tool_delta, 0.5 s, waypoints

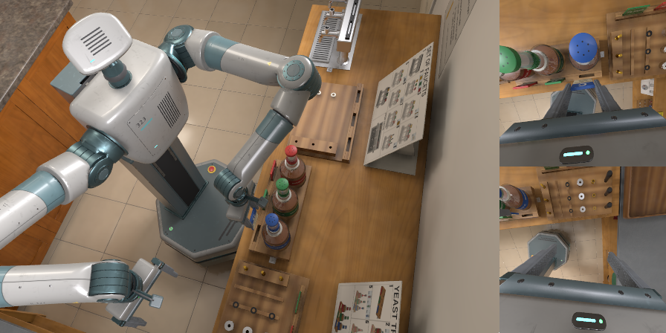R -384 962 122, 0 100 0, -52 0 -85, 128. L -159 1149 396, 9 100 -2, -28 1 -96, 56. Base. Camera 1345, -13 89 45, 99 14 0

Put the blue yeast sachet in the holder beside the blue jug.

R500500500500500500500 L494516560499500500499 B500500500
